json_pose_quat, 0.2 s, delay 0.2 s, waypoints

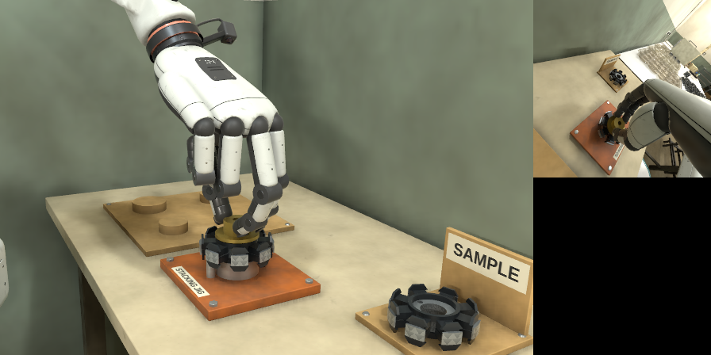R 436 194 85, 1 0 -100, 60 -80 1, 22, tips 20 44 176, 34 87 178, 9 88 177, -14 57 90, -30 56 81. Camera 374 -414 290, 15 95 -26, 99 -15 2
{"arm": {"position": [0.436, 0.194, 0.085], "rotation": [0.002, 0.949, 0.315, 0.003], "gripper": 0.022, "thumb": [0.020, 0.044, 0.176], "index": [0.034, 0.087, 0.178], "middle": [0.009, 0.088, 0.177], "ring": [-0.014, 0.057, 0.090], "little": [-0.030, 0.056, 0.081]}}

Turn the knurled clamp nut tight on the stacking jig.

{"arm": {"position": [0.436, 0.195, 0.084], "rotation": [0.000, 0.997, -0.080, -0.001], "gripper": 0.008, "thumb": [0.024, 0.061, 0.171], "index": [0.033, 0.079, 0.176], "middle": [0.008, 0.078, 0.175], "ring": [-0.014, 0.058, 0.083], "little": [-0.030, 0.058, 0.075]}}
